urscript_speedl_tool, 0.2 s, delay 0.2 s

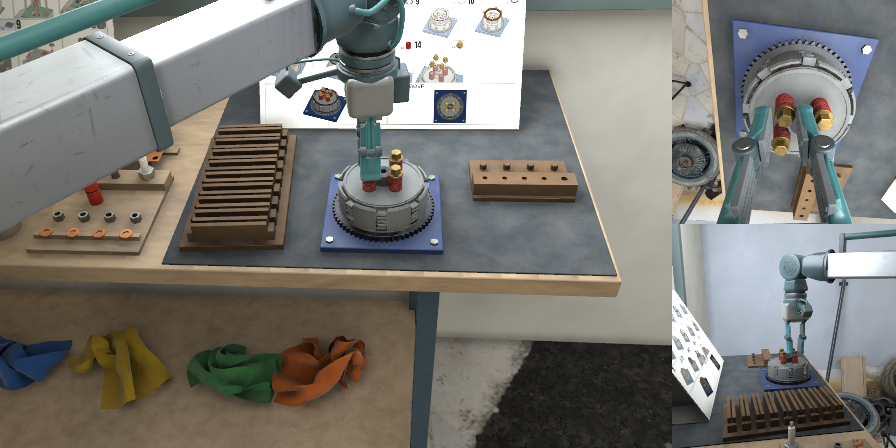R 17 478 656, 0 100 0, -7 0 100, 20. Base. Camera 581, -3 66 75, 100 5 0

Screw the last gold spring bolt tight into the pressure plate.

speedl(in_tool([0.000, 0.000, 0.000, 0.00, 0.00, 0.00]), a=5)
rq_move(255)
set_base([0.000, 0.000, 0.00])
